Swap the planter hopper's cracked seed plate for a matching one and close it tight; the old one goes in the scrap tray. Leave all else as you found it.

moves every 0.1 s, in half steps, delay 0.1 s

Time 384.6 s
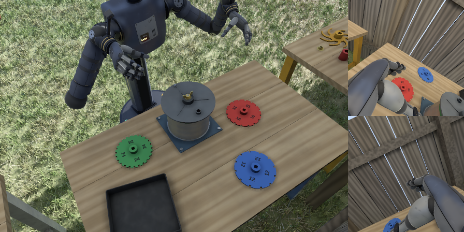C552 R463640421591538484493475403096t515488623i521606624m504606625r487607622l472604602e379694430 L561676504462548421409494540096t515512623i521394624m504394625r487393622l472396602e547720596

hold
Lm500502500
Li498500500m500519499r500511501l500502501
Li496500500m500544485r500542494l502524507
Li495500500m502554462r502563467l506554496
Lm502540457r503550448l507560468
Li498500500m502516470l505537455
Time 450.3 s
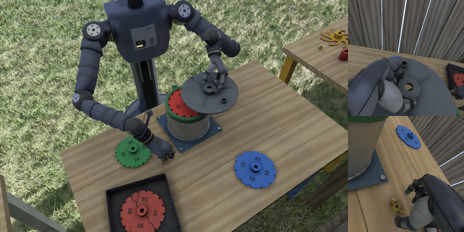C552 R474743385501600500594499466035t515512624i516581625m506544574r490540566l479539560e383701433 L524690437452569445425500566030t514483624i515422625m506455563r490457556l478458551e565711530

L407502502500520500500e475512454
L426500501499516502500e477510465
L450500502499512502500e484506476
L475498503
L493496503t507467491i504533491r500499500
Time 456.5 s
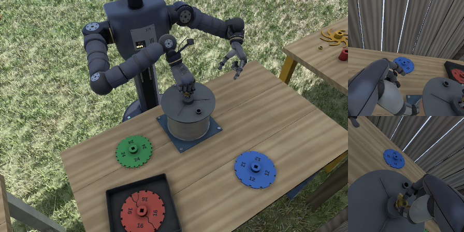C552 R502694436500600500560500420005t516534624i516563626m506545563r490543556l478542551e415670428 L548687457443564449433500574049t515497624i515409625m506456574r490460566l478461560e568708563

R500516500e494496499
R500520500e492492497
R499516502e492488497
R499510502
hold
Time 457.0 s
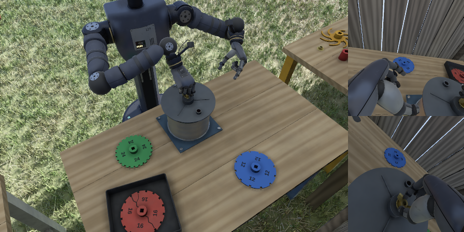C552 R502698437500600500560500420005t516534624i516563626m506545563r490543556l478542551e414669428 L548688457443564449433500574049t515497624i515409625m506456574r490460566l478461560e568708563

hold
R501500498t501510497i501488496
R503498495t500503499i500496499
R504498493t500499500i500501500
R505496491t500499500i500503501
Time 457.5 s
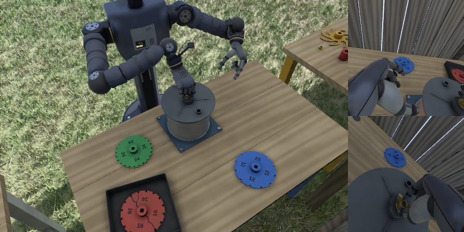C552 R503698436500600500560500420008t516530625i516562625m506545563r490543556l478542551e414669428 L548687457443564449433500574049t515497624i515409625m506456574r490460566l478461560e568708563

R505496491t500499499i500505500
R505498491t500499499i500506500
R505496491t500491499i500512500m500499505r500498504l501498504
R507496493t500486499i500512500m500499506r500499504l500499503
R515498498t499487499i499509500m500500506r500498507l501498506
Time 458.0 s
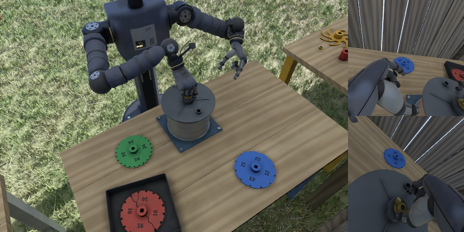C552 R504697434500600500560500420023t515521624i516573626m506544565r490542558l478541553e414669428 L548687457443564449433500574049t515497624i515409625m506456574r490460566l478461560e568708563

R526500504t499494500m500500506r500499504l500499503
R531500500500496500500t500500501m500500505r500500503l500500503
R530500490500492500500m500499504r500500502l500500502
R523500481501490498500t500502500r500499503
R515500476501488498500m500500501r500500502
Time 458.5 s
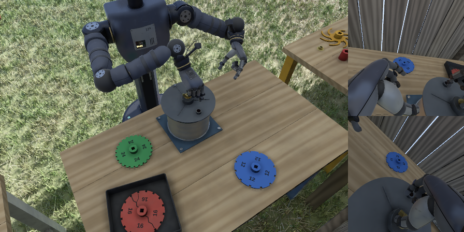C552 R511697433500600500563500422034t515513625i515579626m506543574r490541564l478540558e419668429 L548687457443564449433500574049t515497624i515409625m506456574r490460566l478461560e568708563

R503500472498486499500t500503500r500500502l501500501
R495500471498486499500t500505500 L500500500
R482500475500488500500t497506500
R473502479500486500500t493507499l500500501
R467502489500486500500t491503499
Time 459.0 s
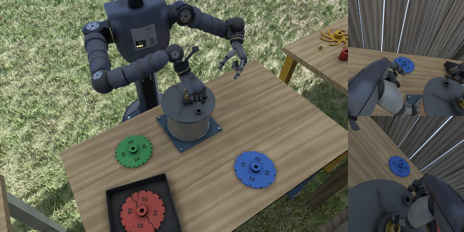C552 R511697427500600500572500431031t520515625i515580626m506544574r490540566l479539559e416669428 L548688458443564449433500574049t515497624i515409625m506456574r490460566l478461560e568708563

R466502505500486500500t492500499
R472502518500484500500t492498500
R479502527500484500500t493495500
R489502533502486501500t496494500e489498498
R501502536502486501500t500493500
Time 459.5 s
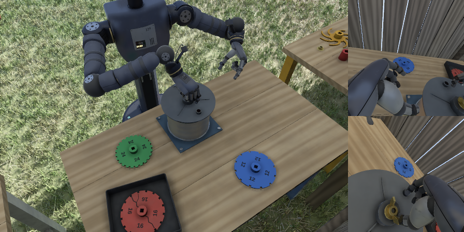C552 R504698430500600500581500441028t510519624i515580626m506544574r490540566l478539560e408671426 L548688457443564449433500574049t515497624i515409625m506456574r490460566l478461560e568708563

R514500534500486500500
R524500529500486500500t503495501
R531500519500486500500t505497501
R532500508500486500500t507499501
R531500496500486500500t507501501
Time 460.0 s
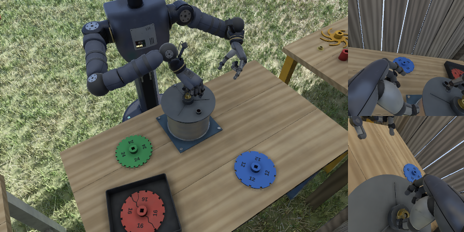C552 R509698437500600500588500453037t510510624i515580626m506544574r490540566l478539560e412671427 L548687457443564449433500574049t515497624i515409625m506456574r490460566l478461560e568708563

R527498486500486500500t506503501
R518500478501488498500t505506500
R508500472499488497500t503508500
R496500472498486499500t500509500
R486502473500486500500t496508499
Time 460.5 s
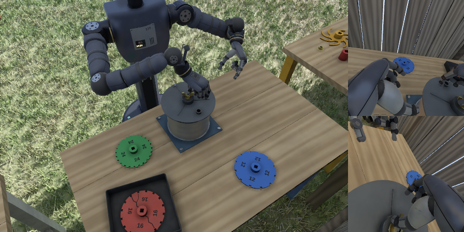C552 R514698432500600500594500467034t522513625i515580626m506544574r490540566l478539560e415672428 L548687457443564449433500574049t515497624i515409625m506456574r490460566l478461560e568708563

R475502480500486500500t494506499
R468502487500486500500t492503499
R467502501500486500500t491498500
R467502512499486502500t491492501
R472502523499486502500t493490501
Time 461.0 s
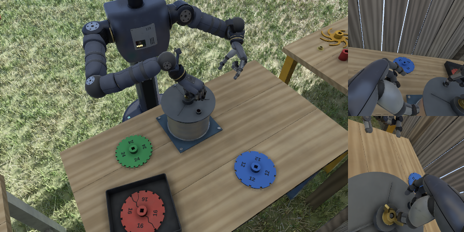C552 R509698431501600500597499478022t516525623i515580626m506544574r490540566l478539560e409674427 L548688457443564449433500574049t515497624i515409625m506456574r490460566l478461560e568708563

R483504532502486501500t496488501
R494502536502486501500t500490501
R507500535500486500500t502492500e509496501
R519500530500486500500t504495500
R526500523500486500500t506498500
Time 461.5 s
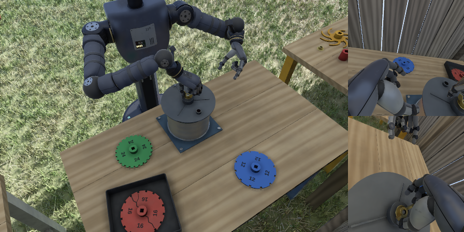C552 R507698439500600500600500491036t509510624i515580626m506544574r490540566l478539560e407674426 L548687457443564449433500574049t515497624i515409625m506456574r490460566l478461560e568708563

R530500512500486500500t507501501
R529500502500486500500t507504501
R527500491501488498500t506507501
R522500480501488498500t504509500
R510500473500486500500t500510500
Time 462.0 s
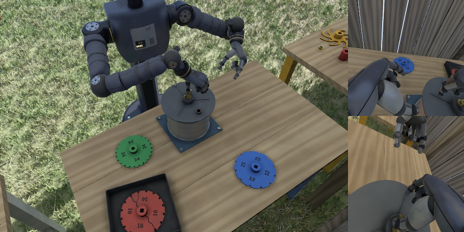C552 R514698440500600500600500504039t519507625i515580626m506544574r490540566l478539560e414674428 L548687457443564449433500574049t515497624i515409625m506456574r490460566l478461560e568708563

R499500471498486499500t496510499
R488500474498486499500t494506499
R477502476500486500500t492504499
R469502486500486500500t492500500
R464502494500486500500t492495501
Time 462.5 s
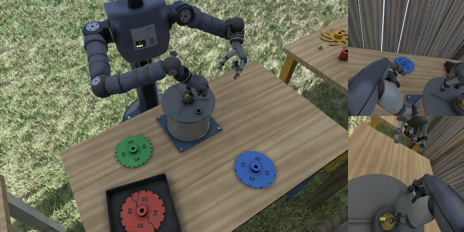C552 R512698434501600500598499519023t517524623i515580626m506544574r490540566l478539560e413676428 L548687457443564449433500574049t515497624i515409625m506456574r490460566l478461560e568708563

R464502506499486502500t494491501
R468504518499486502500t497488501
R478504529502486501500t500487501
R490502536502486501500t503491501
R501500536500486500500t505494501
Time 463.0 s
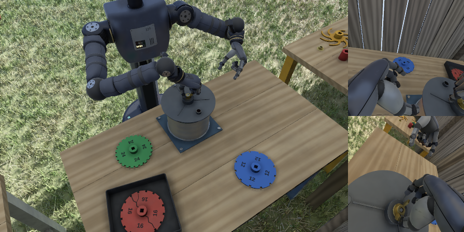C552 R505698438500600500595500531033t509513624i515580626m506544574r490540566l478539560e409678427 L548687457443564449433500574049t515497624i515409625m506456574r490460566l478461560e568708563

R511500532500488500500t506498500
R509498520500492500500t506501500
Rt506504500
Rt505505500
R500500500t504506500
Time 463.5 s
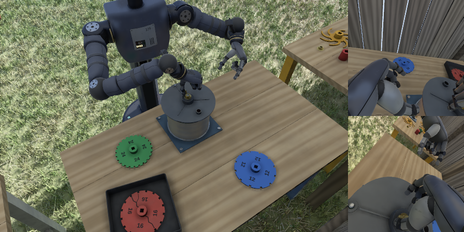C552 R507698443500600500592500538038t515508624i515580626m506544574r490540566l478539560e412678428 L548687457443564449433500574049t515497624i515409625m506456574r490460566l478461560e568708563

Rt503507500
Rt502507500
R510500506500496500500t501507500
R523500509500490500500t500506500e523492505
R530500505500488500500
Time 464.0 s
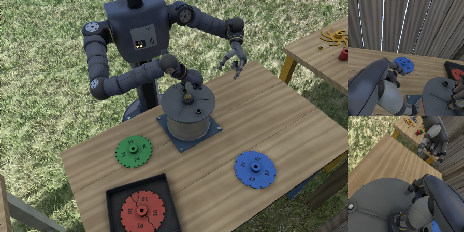C552 R508699444500600500591500541034t517513624i515580626m506544574r490540566l478539560e412678428 L548687457443564449433500574049t515497624i515409625m506456574r490460566l478461560e568708563

R529500495500486500500
R521500485500486500500t498505500
R512500477500486500500t497504499
R502500473500486500500
R494500472500486500500t496501499
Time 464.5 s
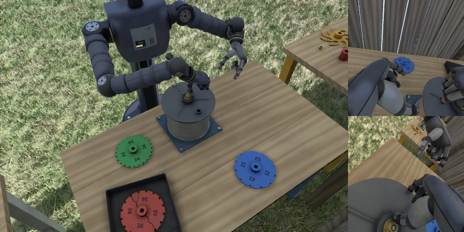C552 R514698441500600500585500552029t519518624i515580626m506544574r490540566l478539560e420676430 L548687457443564449433500574049t515497624i515409625m506456574r490460566l478461560e568708563

R482502475500486500500t495499500
R473502479500486500500t494496500
R465502488500486500500t494493501
R462504500500486500500t496491501
R466504514500486500500t499490501
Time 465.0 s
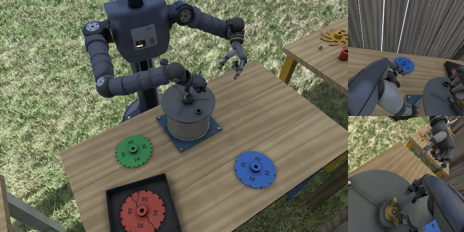C552 R508698437501600500578500563026t511520624i515580626m506544574r490540566l478539560e419677430 L548688457443564449433500574049t515497624i515409625m506456574r490460566l478461560e568708563

R472502527499486502500t502492501
R483500532499486502500t504494501
R495500535500486500500t505497500
R506500532502488501500t506500500
R516500527502492501500t506503500
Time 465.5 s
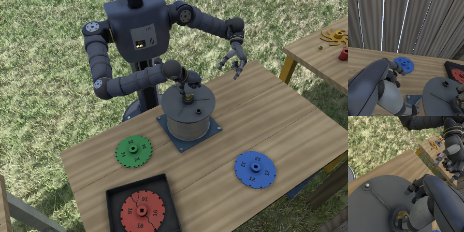C552 R504699444500600499568500573039t511508624i515580626m506544574r490540566l478539560e416679429 L548687457443564449433500574049t515497624i515409625m506456574r490460566l478461560e568708563

R524500517500496500500t505506500
R530500509t504508500
R528498501t502509500e522488506
R522498495t499509500e516490505
R511500493t497508500e511492502
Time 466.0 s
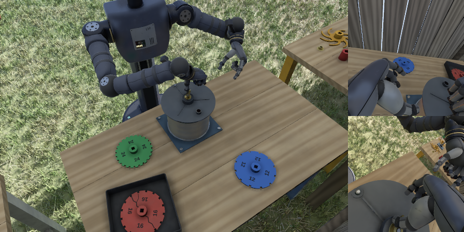C552 R510699447500600500566500575035t519512625i515580626m506544574r490540566l478539560e422678431 L548687457443564449433500574049t515497624i515409625m506456574r490460566l478461560e568708563

Rt496506499
Rt496504499
R501500498t496502499
Rt495500500
Rt495499500
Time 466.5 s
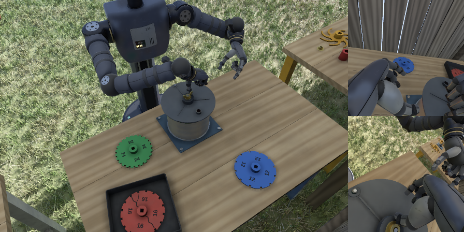C552 R511699446500600500566500575029t517518624i515580626m506544574r490540566l478539560e423677431 L548687457443564449433500574049t515497624i515409625m506456574r490460566l478461560e568708563

Rt495499500
R500500500t496499500
Rt496498500
hold
R501488498t499505500i500492500
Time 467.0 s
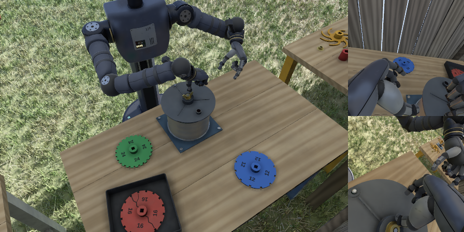C552 R511699447500600500566500575030t515516624i515580626m506544574r490540566l478539560e423677431 L548687457443564449433500574049t515497624i515409625m506456574r490460566l478461560e568708563

R501462498t500505500i500490500
R492454490500494500500t500504500i500494500
R475472475500482500500t501504500i500496499
R463490461500474500500
R460498454500474500500t501500500i500498500
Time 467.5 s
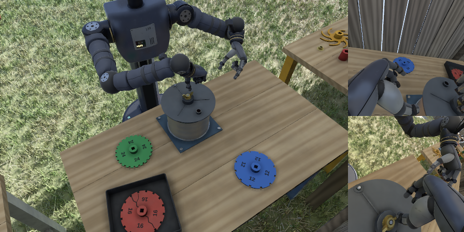C552 R508692443500600500559500581020t515522624i515570625m506544574r490540566l478539560e424673431 L548687457443564449433500574049t515497624i515409625m506456574r490460566l478461560e568708563

R468506464500480500500t501507499i501491499m500500498r500500498l501500499
R484516483502488501500t500502500i500499500m499500500r500500499l501500500
R497524498t501510498i501492498m500500499r500500498l500500498
R502528501t499498501i499504501m500500501r500500501l500500501
R500522500498514499500i499504501l500500501
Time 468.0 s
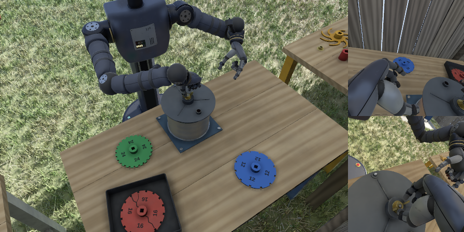C552 R502695436500600500548500587009t516529623i516563624m506544573r490540565l479539559e423674431 L548687457443564449433500574049t515497624i515409625m506456574r490460566l478461560e568708563

R500510500500542500500
R498502499500564500500t500498500e442508483
R497500501500570500500
R499498502500568500500
R501500503500568500500
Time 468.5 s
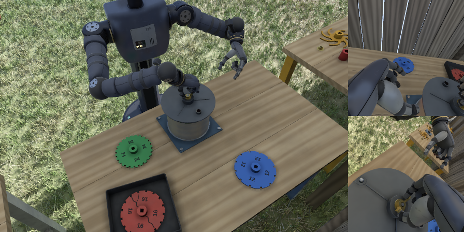C552 R502698436500600500587500549018t513524624i515569626m506544574r490540566l479539560e410677427 L548687457443564449433500574049t515497624i515409625m506456574r490460566l478461560e568708563

R499498502500570500500t503501500
R500498500501570498500
R500500500501570498500t506501500
R500500500500572500500t508502500
R498498499500572500500t510502500
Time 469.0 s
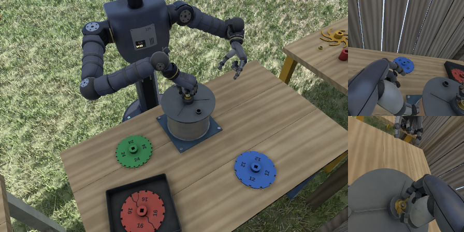C552 R502698437500600500600500493018t509524624i516569626m506544574r490540566l479539560e403676426 L548687457443564449433500574049t515497624i515409625m506456574r490460566l478461560e568708563

R498498499500572500500t512502500
R500498500500566500500t514502500
R500498500500556500500t516502501i496499499
R502498501500548500500t519503501e530482505
R502498504499544502500t520503501
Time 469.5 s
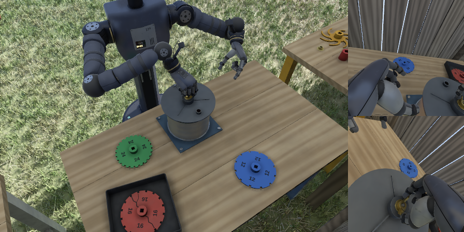C552 R503698437501600500580499440018t506524624i517569626m506544574r490540566l479539560e407672426 L548687457443564449433500574049t515497624i515409625m506456574r490460566l478461560e568708563

R502498504499536502500t522504500
R502498504500520500500t524504500i496499499
Rt525504499
Rt527505499i495499499
Rt528505499
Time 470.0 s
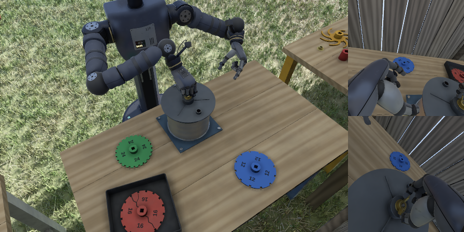C552 R503698437500600500568500427018t507524624i516569625m506544574r490540566l479539560e412669427 L548688457443564449433500574049t515497624i515409625m506456574r490460566l478461560e568708563

R501498503500486500500t528497499i494508499
R501498503502446501500t528486499i493518499
R501488506500434500500t529475498i493531498
R504470509501464498500t523473497i494529496
R501454503500492496500t492487500i501509499e492476497
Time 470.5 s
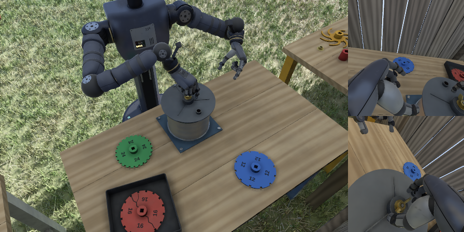C552 R503696437500600500589500455049t535505623i511594625m506544574r490540566l479539560e407671426 L548687457443564449433500574049t515497624i515409625m506456574r490460566l478461560e568708563

R496442500502500485500t483498502i504497502
R478446494505500477500t482503502i504493503
R452458489507500474500
R435468488506500471500t495501500
R428474486507500469500
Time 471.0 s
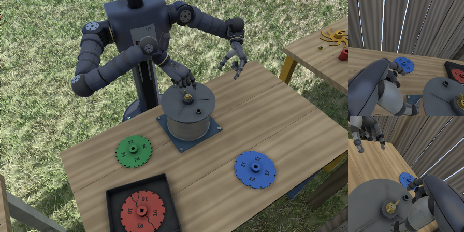C552 R497682436518598504588486456055t517499624i515595626m506544574r490540566l479539560e397670425 L548687457443564449433500574049t515497624i515409625m506456574r490460566l478461560e568708563

R428476486507500469500
R433478487505500473500
R448482489504500479500
R474492496
hold
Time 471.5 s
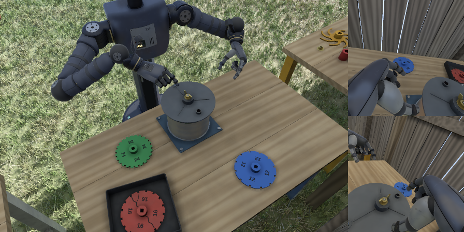C552 R481676432541591508582466454055t516499624i515594626m506544574r490540566l479539560e371679429 L548687457443564449433500574049t515497624i515409625m506456574r490460566l478461560e568708563

hold
hold
hold
hold
R499500497
